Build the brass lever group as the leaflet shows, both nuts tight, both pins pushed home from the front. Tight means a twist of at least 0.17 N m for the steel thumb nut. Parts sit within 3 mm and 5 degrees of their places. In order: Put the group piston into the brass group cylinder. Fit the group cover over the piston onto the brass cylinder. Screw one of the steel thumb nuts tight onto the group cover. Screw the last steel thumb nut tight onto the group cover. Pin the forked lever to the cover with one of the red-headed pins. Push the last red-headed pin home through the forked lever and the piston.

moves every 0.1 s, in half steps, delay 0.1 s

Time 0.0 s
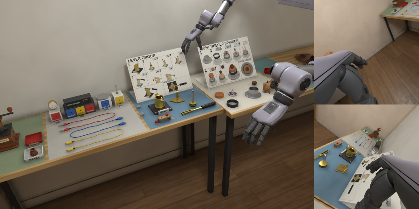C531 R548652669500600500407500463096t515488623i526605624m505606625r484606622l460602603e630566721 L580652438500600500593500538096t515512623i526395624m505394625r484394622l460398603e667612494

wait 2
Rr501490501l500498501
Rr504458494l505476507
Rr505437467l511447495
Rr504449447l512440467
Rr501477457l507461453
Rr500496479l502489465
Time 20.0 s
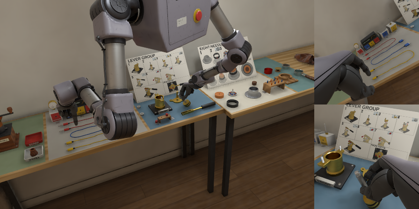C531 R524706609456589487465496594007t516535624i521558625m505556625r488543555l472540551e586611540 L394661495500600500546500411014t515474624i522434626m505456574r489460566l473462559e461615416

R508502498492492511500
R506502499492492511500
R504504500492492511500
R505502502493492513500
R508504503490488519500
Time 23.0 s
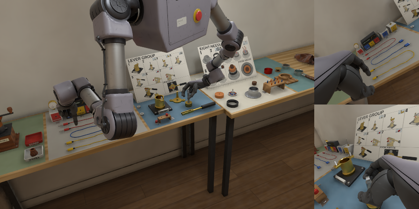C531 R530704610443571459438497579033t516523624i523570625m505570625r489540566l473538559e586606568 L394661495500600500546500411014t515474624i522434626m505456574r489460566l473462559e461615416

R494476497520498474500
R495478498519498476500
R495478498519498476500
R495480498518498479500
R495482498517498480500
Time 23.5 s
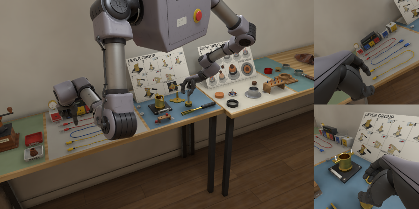C531 R530698610464589472436498577033t516523624i523570625m505570625r489540566l473538559e598599560 L394661495500600500546500411014t515474624i522434626m505456574r489460566l473462559e461615416

R495480498519498476500
R495480498520498474500
R495480496522498473500
R496480497522498473500
R496482497520498474500
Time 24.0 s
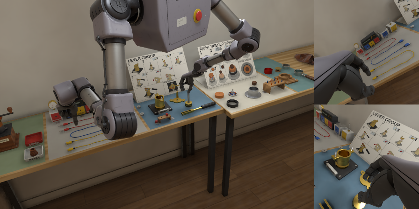C531 R529693610484598488434499575033t516523624i523570625m505570625r489540566l473538559e597602546 L394661495500600500546500411014t515474624i522434626m505456574r489460566l473462559e461615416

R497484499517498477500
R498490501511500487500
hold
R501500502502500499500
hold
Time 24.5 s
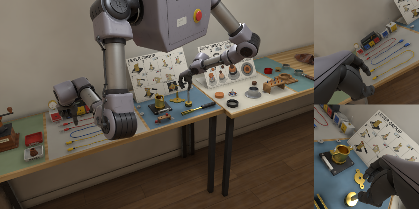C531 R529689610500600500433500574033t516523624i523570625m505570625r489540566l473538559e595605539 L394661495500600500546500411014t515474624i522434626m505456574r489460566l473462559e461615416

hold
R514512504
R523524508t499501500i500499500m500499500
R517534507t499505500i500496500m500496500
R506544503
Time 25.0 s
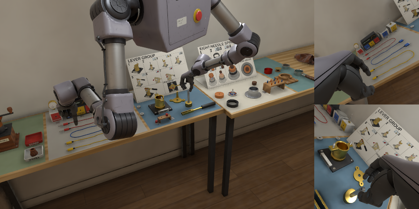C531 R532693611500600500433500574032t515523624i523570625m505570625r489540566l473538559e595604540 L395661495500600500546500411014t515474624i522434626m505456574r489460566l473462559e461615416

R500544500t500504500i500496500m500496500
R500536500t500504500i500496500m500496500
R500520500i500496500m500496500
Rt500504500i500496500m500496500
Rt500504500i500496500m500495500
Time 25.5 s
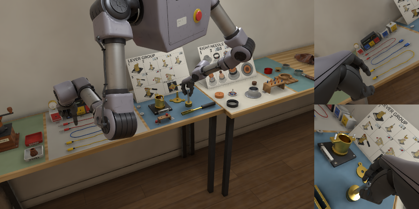C531 R532701612500600500433500574019t515530624i522563625m505563625r489540566l473538559e589609539 L394661495500600500546500411014t515474624i522434626m505456574r489460566l473462559e461615416

Rt500504500i500496500
Rt500498500i500496500m500495500
R500500500i500495500m500495500
Ri500495500m500495500
Ri500495500m500495500
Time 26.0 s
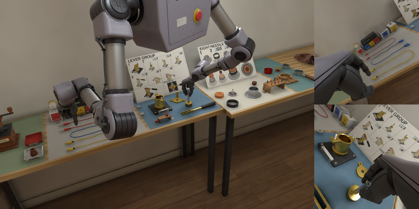C531 R532701612500600500433500574012t515529624i521557625m505556625r489540566l473538559e589609539 L394661495500600500546500411014t515474624i522434626m505456574r489460566l473462559e461615416

Ri500495500m500495500
Rt501505499i500499499m500499499
Rt501513497i500496498m500497497r500500498l500500498
Rt502521493i499492496m500493495r500500497
Rt502523492i499488495m500489494l500500497
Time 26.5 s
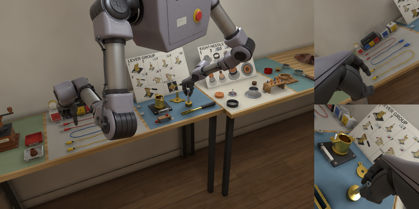C531 R532701612500600500433500574007t515532624i521554625m505554625r489540565l473538558e589609539 L394661495500600500546500411014t515474624i522434626m505456574r489460566l473462559e461615416

Rt502521492r500500497
R498488501i499487494m500489494r500500497l500500498
R496470500500498500500t502521493l500500498
R479454500500488500500r500500497l500500498
R453444500500474500500
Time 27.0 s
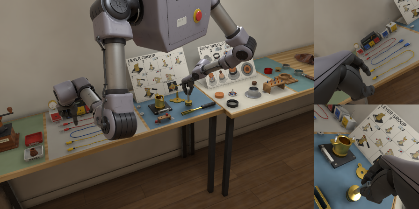C531 R532698611500600500432500573005t515533624i521553625m505553624r489540561l473538555e591608539 L394661495500600500546500411014t515474624i522434626m505456574r489460566l473462559e461615416

R425442499500460500500t503522492i499488495r500501497l500501498
R406436498500450500500
R399430497500444500500
R394428497498442501500r500501498l500501498
R396430496497442499500
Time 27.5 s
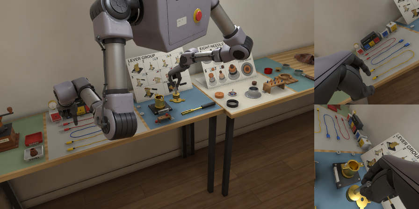C531 R510682610500600501408500540005t515533624i521554625m505553625r488541557l473539553e589609546 L394661495500600500546500411014t515474624i522434626m505456574r489460566l473462559e461615416

R398432495497444499500
R414452496498452501500
R431484498498462501500
R454514499498476501500
R477528499500488500500
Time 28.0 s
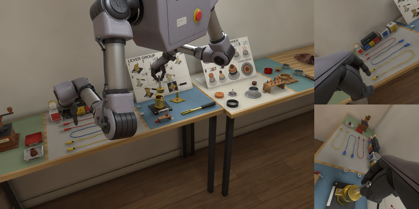C531 R488672609501600500400501499005t515533624i521554625m505553625r488542556l472540551e571619555 L394661495500600500546500411014t515474624i522434626m505456574r489460566l473462559e461615416

R493526499
R500512500
hold
hold
hold
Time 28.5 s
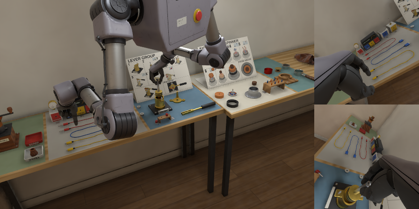C531 R486676609501600500400501496005t515533624i521554625m505553625r488542556l472540551e565621554 L394661495500600500546500411014t515474624i522434626m505456574r489460566l473462559e461615416

R501510502
R502520504501502502500
R501524502
R500524500
R498528501
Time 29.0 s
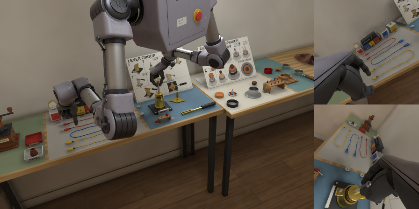C531 R487681609500600500400500496005t515533624i521554625m505553625r488542556l472540551e564621553 L394661495500600500546500411014t515474624i522434626m505456574r489460566l473462559e461615416

R500534500
R500540500
R500542500
R500538500
R500530500
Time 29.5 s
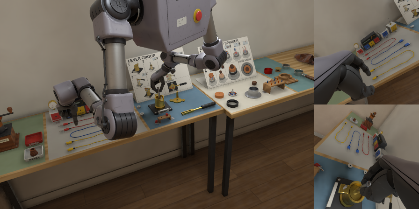C531 R487691609500600500400500496005t515533624i521554625m505553625r488542556l472540551e560623552 L394661495500600500546500411014t515474624i522434626m505456574r489460566l473462559e461615416

R500516500
R501504502t501522492m500490496r500501500l500501500
hold
hold
R500506500t501511497i499494498m500495498
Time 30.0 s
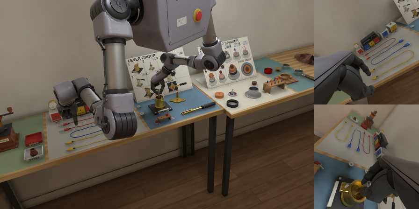C531 R486694609500600500400500496005t515533624i521553625m505553625r488543556l472540551e559623552 L394661495500600500546500411014t515474624i522434626m505456574r489460566l473462559e461615416

Rt501500500i500499500m500500499r500499500l500499500
Ri500501500m500501499
R502506499t500500499
Rt500500499i500501499m500502500
Ri500501500
